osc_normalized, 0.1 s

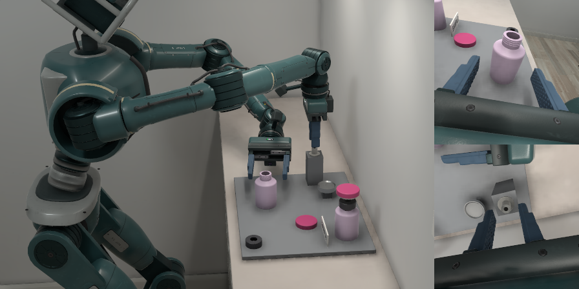R 574 5 137, 1 -1 -100, -1 100 -1, 34. L 449 -55 72, -13 -96 -26, -99 14 -1, 76. Base. Camera 362 -1681 928, -2 90 -43, 100 0 -4

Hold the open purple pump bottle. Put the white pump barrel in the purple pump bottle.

[-0.001, -0.003, -0.031, 0.000, 0.000, 0.000, 0.40, -0.012, -0.065, -0.021, 0.002, 0.007, 0.000, -0.38, 0.000, 0.000, 0.000]
